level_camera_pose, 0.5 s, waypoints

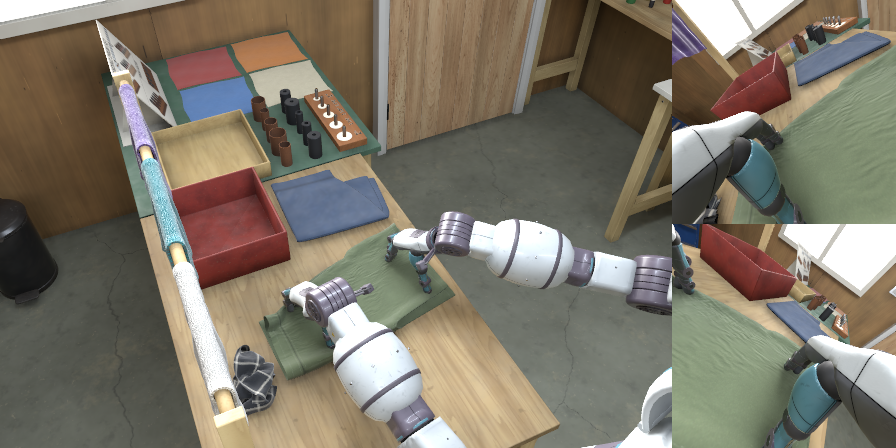R 138 1198 1024, -2 100 2, -61 -3 79, 119, tips 21 -15 151, 29 125 155, 6 130 154. L -108 1197 866, -2 100 2, 61 2 -79, 119, tips 22 15 152, 30 -130 153, 6 -131 154. Base. Camera 1221, -3 71 71, 100 4 0
R535800506498600502439497579119t500500500i500500500m500500500 L473799466498600502561502421119t500500500i500500500m500500500 B500500500

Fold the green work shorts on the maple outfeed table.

R533800508498600502439497579119t500503501i501506498m499500500 L472800468498600502561503421119t500499500
